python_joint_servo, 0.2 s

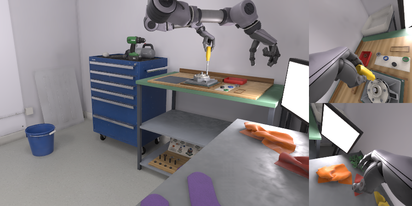R joints -21 28 114 11 -56 26, 380 -401 1121, 0 0 -100, 98 -18 0, 53, tips 15 13 124, 24 81 125, 5 81 126, -11 40 66, -27 38 59. L joints -8 18 106 10 -59 10, 446 373 1114, 3 3 -100, -100 -7 -3, 19, tips 15 -28 124, 22 -63 126, 5 -60 125, -12 -43 56, -28 -40 51. Torso joints 795. Base. Camera -215 -1330 1243, 15 95 -29, 99 -15 1
right.servo_j([-0.374, 0.491, 1.998, 0.190, -0.984, 0.452])
right.gripper.move(0.053)
right.move_thumb(0.015, 0.013, 0.124)
right.move_index(0.024, 0.081, 0.125)
right.move_middle(0.005, 0.081, 0.126)
right.move_ring(-0.011, 0.040, 0.066)
right.move_little(-0.027, 0.038, 0.059)
left.servo_j([-0.148, 0.317, 1.850, 0.171, -1.026, 0.181])
left.gripper.move(0.019)
left.move_thumb(0.015, -0.028, 0.124)
left.move_index(0.022, -0.063, 0.126)
left.move_middle(0.005, -0.060, 0.125)
left.move_ring(-0.012, -0.043, 0.056)
left.move_little(-0.028, -0.040, 0.051)
torso.move(0.795)
base.move(0.000, 0.000, 0.000)

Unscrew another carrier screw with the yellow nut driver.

right.servo_j([-0.373, 0.490, 1.997, 0.188, -0.984, 0.452])
right.move_thumb(0.015, 0.012, 0.124)
left.servo_j([-0.077, 0.527, 1.762, 0.753, -1.006, -0.385])
left.gripper.move(0.004)
left.move_thumb(0.020, -0.065, 0.109)
left.move_index(0.020, -0.037, 0.114)
left.move_middle(0.005, -0.045, 0.118)
left.move_ring(-0.012, -0.042, 0.056)
left.move_little(-0.027, -0.040, 0.051)
